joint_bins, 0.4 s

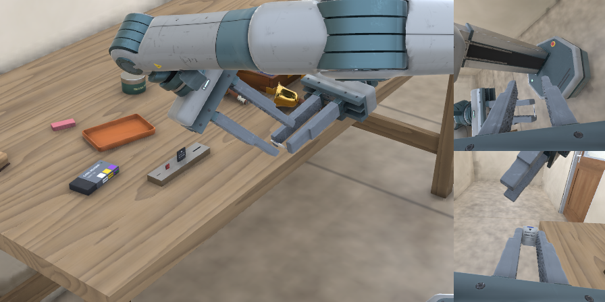R joints 61 21 -90 131 -5 -64 -107, 530 152 161, 65 71 -27, 73 -68 -3, 23. L joints 104 29 -119 69 145 -111 164, 546 229 216, -76 -13 -63, 46 57 -68, 40. Torso joints 675. Camera 564 1239 808, 5 -85 -52, -100 -5 -1

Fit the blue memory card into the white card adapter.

151 145 135 106 187 130 129 0 129 128 129 122 128 122 126 80 128
